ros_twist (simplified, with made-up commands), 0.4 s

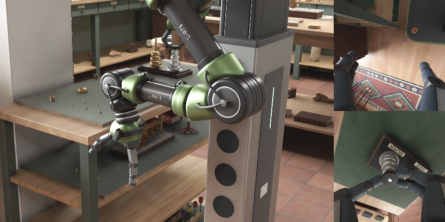R 551 -676 129, 2 1 -100, 81 59 2, 19, tips 0 -19 128, 12 18 130, -12 17 130. L 175 216 -8, 39 -2 -92, -92 5 -39, 126, tips 0 75 145, 12 -74 147, -12 -74 147. Base. Camera -635 1198 565, 52 -80 -31, -83 -55 3

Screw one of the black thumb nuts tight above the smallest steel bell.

right_twist: {linear: {x: -0.002, y: -0.001, z: 0.001}, angular: {x: -0.01, y: 0.00, z: -0.11}}
right_gripper: {position: 0.005}
right_thumb: {thumb_x: 0.000, thumb_y: -0.007, thumb_z: 0.003}
right_index: {index_x: 0.000, index_y: 0.004, index_z: 0.002}
right_middle: {middle_x: 0.000, middle_y: 0.008, middle_z: 0.003}
left_twist: {linear: {x: 0.000, y: 0.000, z: 0.000}, angular: {x: 0.00, y: 0.00, z: 0.00}}
left_gripper: {position: 0.126}
left_thumb: {thumb_x: 0.000, thumb_y: 0.000, thumb_z: 0.000}
left_index: {index_x: 0.000, index_y: 0.000, index_z: 0.000}
left_middle: {middle_x: 0.000, middle_y: 0.000, middle_z: 0.000}
cmd_vel: {linear: {x: 0.000, y: 0.000}, angular: {z: 0.000}}
